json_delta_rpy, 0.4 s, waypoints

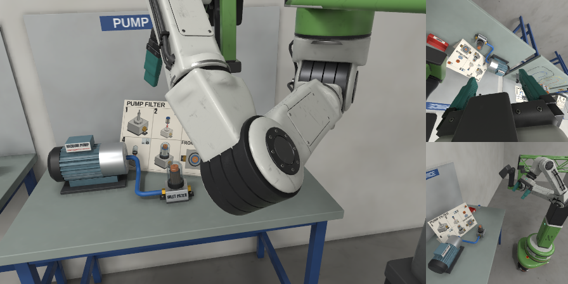R 374 316 1383, 48 24 -84, -67 72 -17, 94. Base. Camera -267 331 1508, 90 -14 -42, -16 -99 -3

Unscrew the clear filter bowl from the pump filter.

{"arm": {"position": {"x": 90.5, "y": 48.9, "z": -127.5}, "rotation": {"roll": 7.6, "pitch": 15.9, "yaw": 0.9}}, "base": {"forward": -0.2, "left": 0.1, "turn_left": 0.0}}
